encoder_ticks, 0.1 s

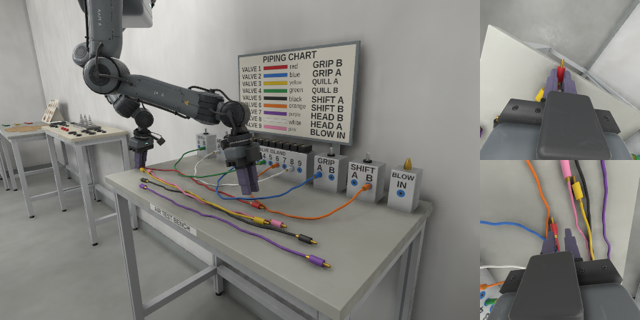R joints -13 0 10 90 18 -66 28, 357 -378 59, 14 -19 -97, -82 -58 0, 21. L joints -47 -3 -32 92 51 -55 128, -23 118 16, -20 14 -97, 57 82 0, 14. Torso joints 725. Base. Camera 215 -1103 344, 15 95 -26, 99 -16 -3
1904,2053,2156,3068,2257,1292,2368,21,1516,2017,1686,3095,2628,1427,3506,14,725,0,0,2048

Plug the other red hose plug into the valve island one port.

1937,2050,2147,2999,2258,1330,2378,18,1516,2017,1687,3095,2628,1426,3506,0,725,0,0,2048
